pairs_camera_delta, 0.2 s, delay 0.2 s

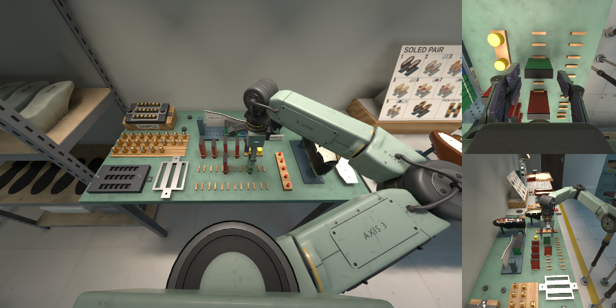R 76 8 584, 0 64 77, 1 77 -64, 62. Base. Head 1 50. Camera 544, 0 -64 -77

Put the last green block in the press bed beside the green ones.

position x=+0 y=+14 z=+17 rotation rx=+0.1 ry=+0.0 rz=+0.0 grip=-5 | base forward=+0 left=+0 turn_left=+0.0
